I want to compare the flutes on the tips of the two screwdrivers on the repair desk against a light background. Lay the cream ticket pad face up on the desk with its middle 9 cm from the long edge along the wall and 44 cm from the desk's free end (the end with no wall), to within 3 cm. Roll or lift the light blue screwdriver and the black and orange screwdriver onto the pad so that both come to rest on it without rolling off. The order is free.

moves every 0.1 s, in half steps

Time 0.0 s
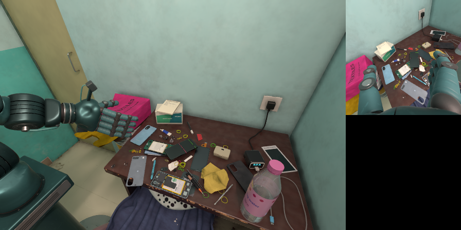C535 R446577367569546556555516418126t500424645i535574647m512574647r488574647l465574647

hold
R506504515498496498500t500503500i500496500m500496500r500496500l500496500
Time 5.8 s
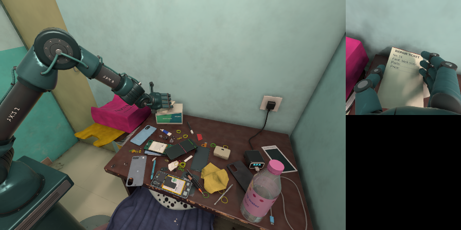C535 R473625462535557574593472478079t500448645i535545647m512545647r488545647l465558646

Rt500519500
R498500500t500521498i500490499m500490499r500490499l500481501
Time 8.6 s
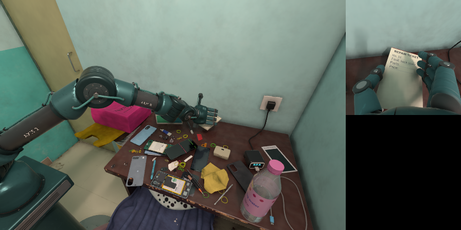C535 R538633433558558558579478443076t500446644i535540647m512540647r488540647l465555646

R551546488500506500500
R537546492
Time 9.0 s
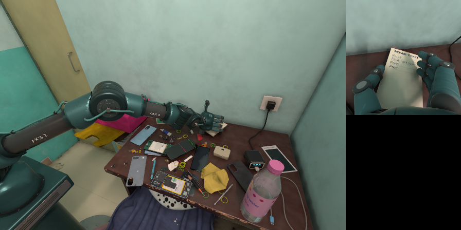C535 R548644431560558556577478440076t500446644i535540647m512540647r488540647l465555646

R504528500
R502522498
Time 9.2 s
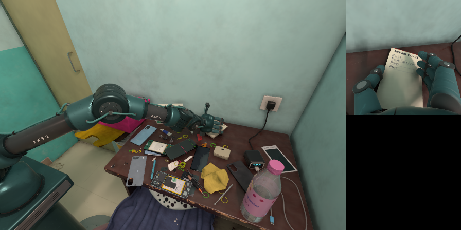C535 R548647430560558555577477440076t500446644i535540647m512540647r488540647l465555646

R500510500
hold
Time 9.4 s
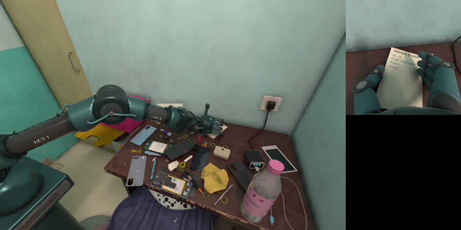C535 R548648430560557556577477440076t500446644i535540647m512540647r488540647l465555646

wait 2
Rt500502501i500504501m500502501r500502501l500496501
Rt500497502i500515501m500510502r500510502l500505500
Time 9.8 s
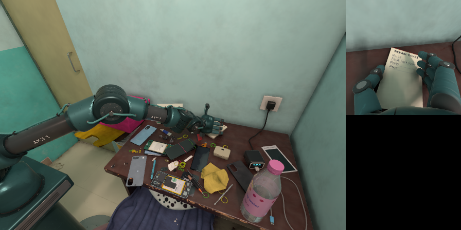C535 R548648430560557555577477440077t500446644i535541647m512541647r488541647l465555646

R500500500t500487502i500540496m500519502r500519502l500526497
Rt500481501i500550487m500528500r500528500l500533492
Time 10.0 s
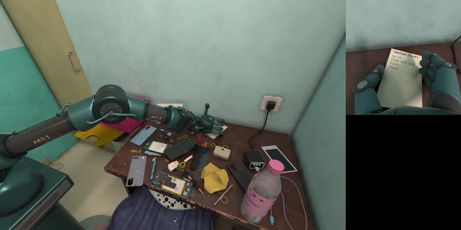C535 R548648430560557555577477440084t500444645i535550648m512546648r488546648l465558647

Rt500482499i500539485m500520499r500520499l500536485
Rt500489499i500520489m500512498r500512498l500524487
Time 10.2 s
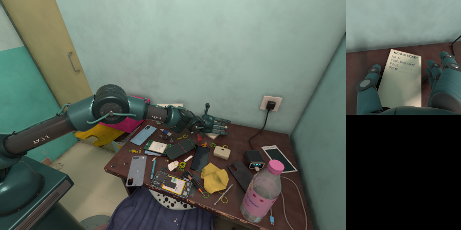C535 R548647430560557556577478440117t500432647i535589638m512567648r488567648l465587640

Rt500491498i500509494m500507498r500507498l500515490
R498506502500500500500t500493498i500505496
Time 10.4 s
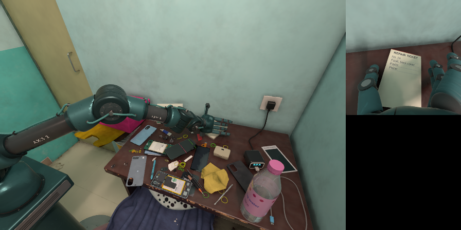C535 R548647430560557556577478440124t500429646i535596634m512571647r488571647l465600631

Rt500493497i500505497
R496492498t500501499i500505496m500497500r500497500l500501499
